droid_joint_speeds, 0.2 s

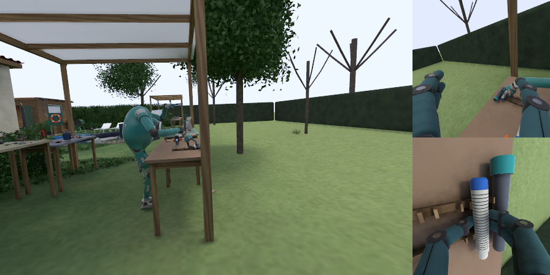R joints 25 49 -14 89 36 -62 26, 562 -433 793, 58 -8 -81, 80 -10 59, 20, tips 0 -19 145, 12 18 146, -12 18 146. L joints 60 54 -19 131 -118 46 -76, 448 19 1262, 54 -84 -7, -82 -51 -25, 126, tips 0 75 145, 12 -74 147, -12 -74 147. Torso joints 481. Base. Camera 112 -2589 1172, 26 96 -13, 96 -27 -4

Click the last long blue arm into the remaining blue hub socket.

[-0.01, 0.12, 0.10, 0.31, 0.11, -0.22, 0.07, 0.96, 0.000, 0.000, 0.000, 0.000, 0.000, 0.000, 0.000, 0.000, 0.000, 0.00, 0.00, 0.00, 0.00, 0.00, 0.00, 0.00, 0.00, 0.000, 0.000, 0.000, 0.000, 0.000, 0.000, 0.000, 0.000, 0.000, 0.000, 0.000, 0.000, 0.00]
